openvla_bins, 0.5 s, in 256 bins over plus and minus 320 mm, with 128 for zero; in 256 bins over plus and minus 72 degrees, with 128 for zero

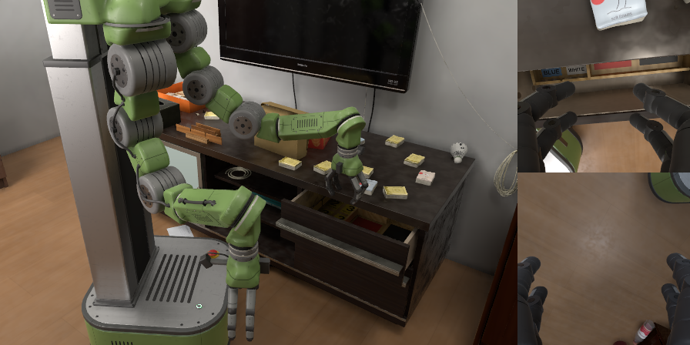R -31 295 989, 0 88 47, 8 -47 88, 126, tips 18 -74 147, 18 74 147, -18 74 147, -18 -74 147. L 277 67 1438, 7 83 55, 73 34 -60, 60, tips 18 38 147, 18 -38 147, -18 -38 147, -18 38 147. Base. Camera 1271, 0 -88 -47

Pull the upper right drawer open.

128 128 128 128 128 128 255 128 128 128 128 128 128 128 128 128 128 128 128 130 156 139 120 115 129 121 128 128 128 128 128 128 128 128 128 128 128 128 128 128 128
